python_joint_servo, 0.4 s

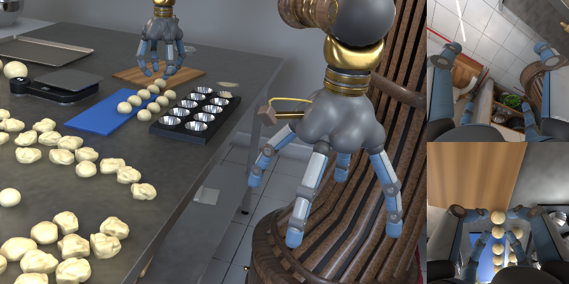R joints 63 45 -97 94 44 -88 -67, 616 -286 67, 0 0 -100, -22 98 0, 62, tips 0 -41 179, 40 0 179, 0 41 179, -40 0 179. L joints -1 49 79 88 -48 -97 55, 532 677 166, 0 0 -100, 71 -71 0, 195, tips 0 110 179, 110 0 179, 0 -110 179, -110 0 179. Torso joints 517. Base. Camera 887 1231 543, -27 -86 -42, -96 26 9
right.servo_j([1.098, 0.779, -1.689, 1.647, 0.771, -1.541, -1.177])
right.gripper.move(0.062)
right.move_thumb(0.000, -0.041, 0.179)
right.move_index(0.040, 0.000, 0.179)
right.move_middle(0.000, 0.041, 0.179)
right.move_ring(-0.040, 0.000, 0.179)
left.servo_j([-0.017, 0.855, 1.371, 1.528, -0.840, -1.691, 0.967])
left.gripper.move(0.195)
left.move_thumb(0.000, 0.110, 0.179)
left.move_index(0.110, 0.000, 0.179)
left.move_middle(0.000, -0.110, 0.179)
left.move_ring(-0.110, 0.000, 0.179)
torso.move(0.517)
base.move(0.000, 0.000, 0.000)

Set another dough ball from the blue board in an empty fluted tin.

right.servo_j([1.094, 0.766, -1.698, 1.617, 0.756, -1.513, -1.187])
right.gripper.move(0.049)
right.move_thumb(0.000, -0.033, 0.180)
right.move_index(0.031, 0.000, 0.179)
right.move_middle(0.000, 0.031, 0.179)
right.move_ring(-0.031, 0.000, 0.179)
left.servo_j([-0.017, 0.855, 1.371, 1.527, -0.841, -1.691, 0.968])
